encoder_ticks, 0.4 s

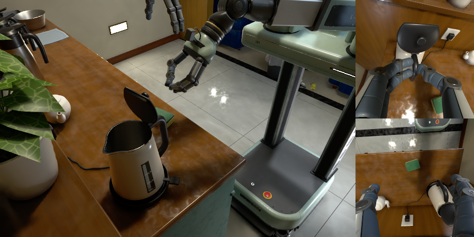R joints 10 115 189 0 -115 -100, 594 -264 391, 0 0 -100, 0 100 0, 126, tips 0 -75 146, 12 74 147, -12 74 147. L joints -26 99 112 -18 -52 124, 708 -85 301, 76 -10 -64, -2 -99 13, 6, tips 0 12 145, 12 -11 146, -12 -11 146. Torso joints 715. Camera 1058 365 670, -47 -59 -65, -76 65 -4
2159,3361,189,2048,738,913,126,0,-75,146,12,74,147,-12,74,147,1752,3175,112,1843,1458,3453,6,0,12,145,12,-11,146,-12,-11,146,715

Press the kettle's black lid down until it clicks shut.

2159,3360,189,2048,738,913,126,0,-75,146,12,74,147,-12,74,147,1750,3163,138,1838,1469,3461,0,0,7,145,12,-7,146,-12,-7,146,715
